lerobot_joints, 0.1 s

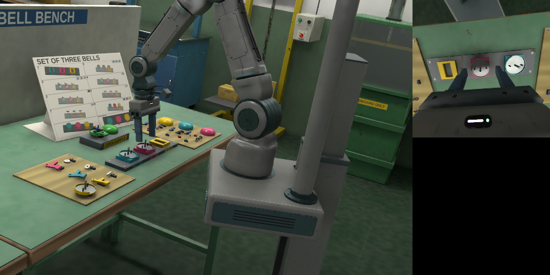R joints 31 23 6 125 -3 42 3, 385 -153 63, -16 8 -98, 42 91 1, 66. Torso joints 483. Base. Camera 225 1330 595, -2 -95 -32, -99 -3 15
{"j1.pos": 30.8, "j2.pos": 23.2, "j3.pos": 6.3, "j4.pos": 125.4, "j5.pos": -3.2, "j6.pos": 41.8, "j7.pos": 2.7, "grip.pos": 60, "t1.pos": 482.6, "forward.pos": 0.0, "left.pos": 0.0, "turn_left.pos": 0.0}

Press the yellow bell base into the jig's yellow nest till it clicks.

{"j1.pos": 27.5, "j2.pos": 20.1, "j3.pos": 8.0, "j4.pos": 126.0, "j5.pos": -2.0, "j6.pos": 43.3, "j7.pos": 5.3, "grip.pos": 60, "t1.pos": 482.6, "forward.pos": 0.0, "left.pos": 0.0, "turn_left.pos": 0.0}
